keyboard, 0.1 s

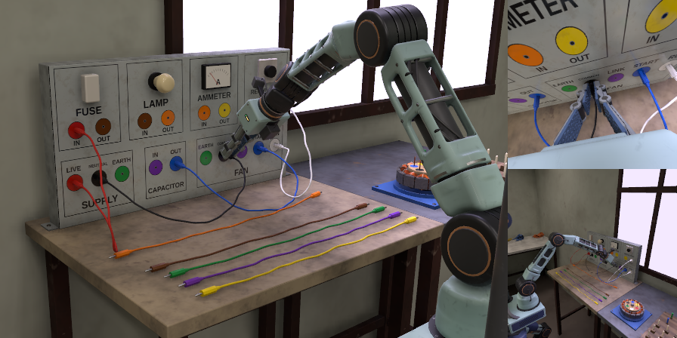R -48 393 1525, -49 68 55, 75 1 66, 11. Base. Camera 504, 1 28 96, 100 -2 0

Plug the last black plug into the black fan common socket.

> x11
